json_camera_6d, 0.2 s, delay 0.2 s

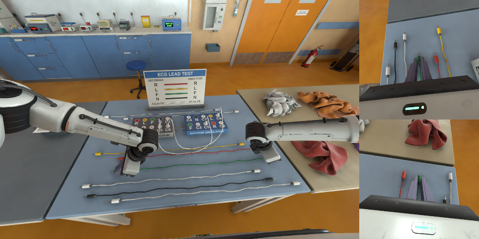R 426 174 559, 64 50 58, 8 71 -70, 12. L -264 219 515, -64 58 51, -10 -71 69, 11. Base. Head -4 46. Camera 538, 0 -70 -72
{"right": {"position": [0.426, 0.174, 0.559], "rotation": [0.762, -0.494, -0.419, 0.079, 0.713, -0.696], "gripper": 0.012}, "left": {"position": [-0.264, 0.219, 0.515], "rotation": [-0.764, -0.392, -0.513, -0.099, -0.714, 0.693], "gripper": 0.011}, "base": [0.000, 0.000, 0.000], "head": [-0.074, 0.799]}

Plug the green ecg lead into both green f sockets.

{"right": {"position": [0.382, 0.154, 0.548], "rotation": [0.826, -0.409, -0.389, 0.068, 0.757, -0.650], "gripper": 0.000}, "left": {"position": [-0.301, 0.198, 0.505], "rotation": [-0.819, -0.299, -0.490, -0.110, -0.756, 0.646], "gripper": 0.000}, "base": [0.000, 0.000, 0.000], "head": [-0.073, 0.798]}
